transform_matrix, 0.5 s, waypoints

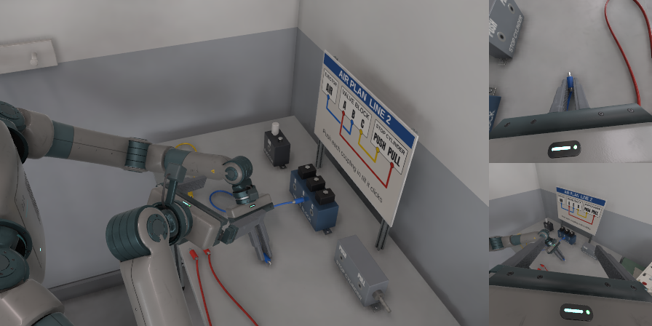R 505 -216 480, 71 54 -45, 57 -82 -9, 128. L 679 -9 17, 12 -58 -81, -98 -19 0, 15. Base. Camera 299 -847 1118, 27 72 -64, 94 -34 1
right matrix: 0.422 0.568 0.707 0.505 0.191 -0.818 0.543 -0.216 0.886 -0.094 -0.454 0.480; gripper: 0.128
left matrix: 0.155 -0.981 0.117 0.679 -0.792 -0.194 -0.579 -0.009 0.591 -0.003 -0.807 0.017; gripper: 0.015
base: 0.000 0.000 0.000

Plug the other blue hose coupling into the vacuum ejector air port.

right matrix: 0.422 0.568 0.707 0.506 0.193 -0.818 0.542 -0.216 0.886 -0.092 -0.455 0.480
left matrix: 0.428 -0.855 0.292 0.698 -0.686 -0.518 -0.511 0.046 0.588 0.018 -0.809 0.105; gripper: 0.000
